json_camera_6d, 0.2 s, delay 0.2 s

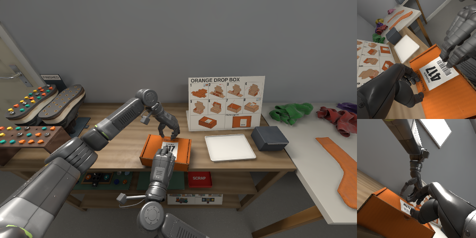R -60 155 571, 13 -9 99, 9 -99 -10, 17, tips 15 31 124, 23 63 125, 6 63 125, -10 40 66, -21 39 59. L -52 83 669, -14 73 67, -99 -15 -5, 30, tips 15 -24 124, 21 -68 125, 4 -69 125, -12 -70 122, -27 -72 109. Base. Head 0 42. Camera 1409, 0 -73 -69
{"right": {"position": [-0.060, 0.155, 0.571], "rotation": [-0.987, -0.101, 0.124, 0.088, -0.991, -0.104], "gripper": 0.017, "thumb": [0.015, 0.031, 0.124], "index": [0.023, 0.063, 0.125], "middle": [0.006, 0.063, 0.125], "ring": [-0.010, 0.040, 0.066], "little": [-0.021, 0.039, 0.059]}, "left": {"position": [-0.052, 0.083, 0.669], "rotation": [-0.063, 0.669, -0.740, -0.988, -0.147, -0.049], "gripper": 0.030, "thumb": [0.015, -0.024, 0.124], "index": [0.021, -0.068, 0.125], "middle": [0.004, -0.069, 0.125], "ring": [-0.012, -0.070, 0.122], "little": [-0.027, -0.072, 0.109]}, "base": [0.000, 0.000, 0.000], "head": [0.002, 0.731]}

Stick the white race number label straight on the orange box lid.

{"right": {"position": [-0.055, 0.167, 0.566], "rotation": [-0.987, -0.100, 0.126, 0.088, -0.991, -0.101], "gripper": 0.017, "thumb": [0.015, 0.031, 0.124], "index": [0.023, 0.063, 0.125], "middle": [0.006, 0.064, 0.125], "ring": [-0.010, 0.040, 0.066], "little": [-0.022, 0.039, 0.059]}, "left": {"position": [-0.053, 0.084, 0.668], "rotation": [-0.063, 0.669, -0.740, -0.987, -0.153, -0.054], "gripper": 0.032, "thumb": [0.015, -0.024, 0.124], "index": [0.021, -0.073, 0.127], "middle": [0.004, -0.069, 0.126], "ring": [-0.012, -0.070, 0.122], "little": [-0.027, -0.072, 0.109]}, "base": [0.000, 0.000, 0.000], "head": [0.002, 0.731]}
